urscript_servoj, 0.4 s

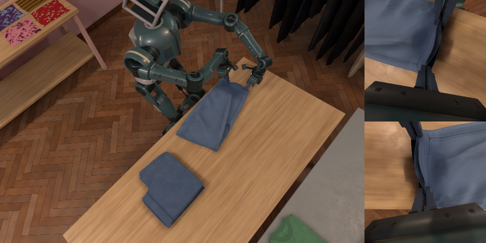R joints 88 -4 -106 87 -106 82 -88, 426 72 837, 25 -13 -96, 1 -99 14, 7. L joints 88 9 -112 43 -51 80 25, 553 65 849, -29 -27 -92, 0 96 -28, 3. Torso joints 364. Base. Camera 790 -849 2135, -33 37 -87, 87 47 -12
servoj([1.5279, -0.0657, -1.8515, 1.5114, -1.8545, 1.4360, -1.5330]) # right
rq_move(239) # right
servoj([1.5376, 0.1563, -1.9617, 0.7511, -0.8974, 1.4047, 0.4278]) # left
rq_move(249) # left
set_torso([0.364])
set_base([0.000, 0.000, 0.0000])

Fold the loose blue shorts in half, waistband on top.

servoj([1.6001, 0.0006, -1.7922, 1.5996, -1.7987, 1.4769, -1.5386]) # right
rq_move(238) # right
servoj([1.6011, 0.1567, -1.9402, 0.7888, -0.8881, 1.4357, 0.4766]) # left
rq_move(255) # left
set_base([0.000, 0.000, -0.0001])
